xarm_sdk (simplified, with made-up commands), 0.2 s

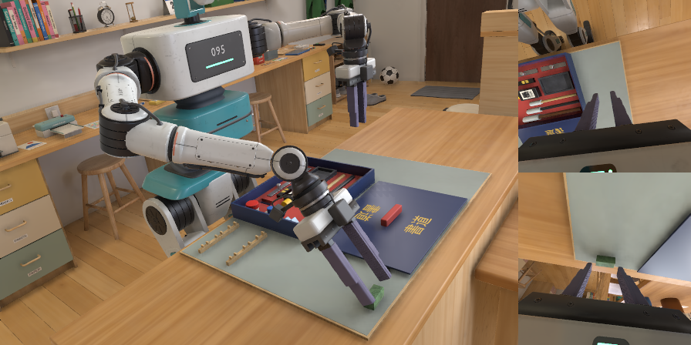R 704 -245 44, 58 4 -81, -7 100 1, 61. L 394 268 146, 0 0 -100, 7 100 0, 28. Base. Camera 1000 -792 554, -64 66 -41, 75 65 -14
right.set_servo_cartesian([704.3, -245.1, 44.1, 179.6, 35.6, -176.4])
right.set_gripper_position(403)
left.set_servo_cartesian([394.2, 267.9, 145.6, 179.7, 0.0, 175.8])
left.set_gripper_position(185)
base.move(0.0, 0.0, 0.0)

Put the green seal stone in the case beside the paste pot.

right.set_servo_cartesian([702.9, -245.4, 37.0, 179.6, 35.5, -176.3])
base.move(0.0, -0.1, 0.0)
